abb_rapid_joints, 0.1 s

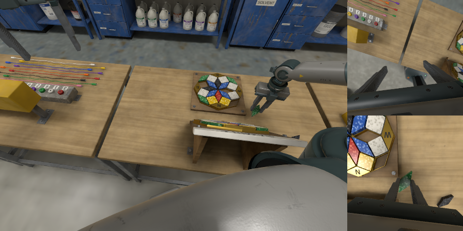R joints 71 87 -102 103 -99 60 55, 405 -604 80, 0 1 -100, -59 -81 0, 36. L joints 112 33 -95 92 -71 97 -121, 621 173 470, 0 0 -100, 0 -100 0, 128. Torso joints 864. Base. Head -20 57. Camera 121 -26 736, 51 -19 -84, -34 -94 0
T_ROB_R: MoveAbsJ [70.6,87.1,-102.1,103.2,-98.8,59.5,54.8], vmax, fine, tool0;
T_ROB_R: g_MoveTo 36.1;
T_ROB_L: MoveAbsJ [112.4,33.0,-94.9,91.9,-71.1,96.7,-120.8], vmax, fine, tool0;
T_ROB_L: g_MoveTo 128.0;
Set_torso [864.0];
Set_base [0.0,0.0,0.0];
Set_head [-20.0,57.0];

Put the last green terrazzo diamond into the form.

T_ROB_R: MoveAbsJ [75.1,79.0,-103.9,98.1,-97.6,61.8,64.1], vmax, fine, tool0;
T_ROB_R: g_MoveTo 26.0;
T_ROB_L: MoveAbsJ [112.4,33.1,-94.8,91.9,-71.0,96.8,-120.8], vmax, fine, tool0;
Set_torso [862.8];
Set_base [0.1,-0.1,0.0];
Set_head [-19.9,56.9];
